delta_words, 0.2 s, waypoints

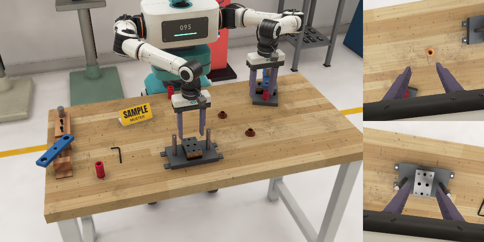R 23 866 1095, 0 100 0, -97 0 -25, 68. L 296 789 1244, 0 100 0, -97 0 -25, 68. Base. Camera 976, -1 59 80, 100 1 0

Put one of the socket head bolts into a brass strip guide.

R left 15 up 37 away 5 cw 1 L right 0 B500500500
